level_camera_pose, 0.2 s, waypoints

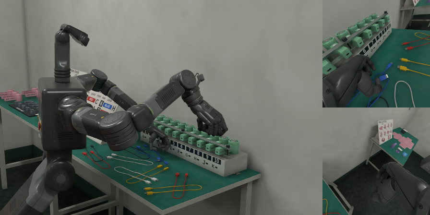R 183 452 1398, 6 96 29, 86 10 -51, 14, tips 17 27 106, 17 67 108, 6 44 75, -10 40 66, -22 39 60. L 2 735 1986, 0 91 -40, -100 0 0, 13, tips 17 -27 106, 17 -67 107, 6 -43 74, -9 -40 66, -22 -39 60. Base. Camera 776, 0 25 97, 100 -1 0
R546613600506596529586510449014t500500500i500500500m500500500r500500500l500500500 L500684747500591460400500500013t500500500i500500500m500500500r500500500l500500500 B500500500

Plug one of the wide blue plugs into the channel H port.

Rt500499501i500501500m500499500r500501500 Ll500501500
